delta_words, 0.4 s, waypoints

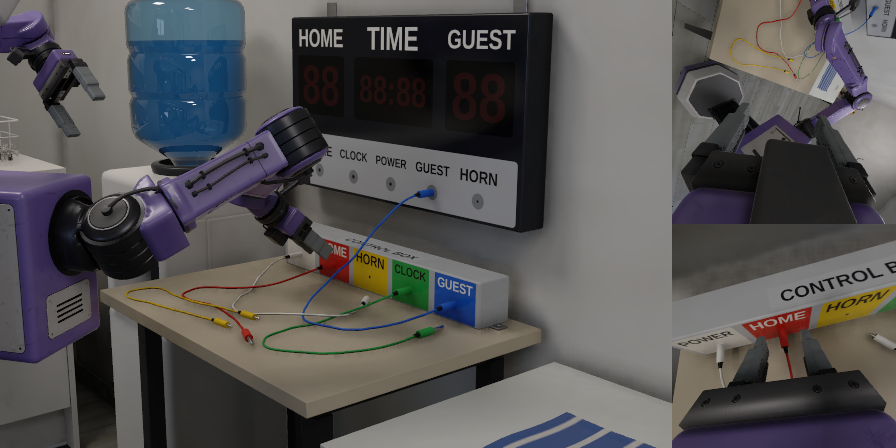R -39 431 1747, 62 66 41, 55 0 -83, 46. L -483 155 1715, 57 71 -41, 60 -70 -38, 94. Camera 1305, 0 21 98, 100 0 0

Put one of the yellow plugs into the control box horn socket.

R left 65 up 19 near 98 cw 30 tipright 1 L right 0
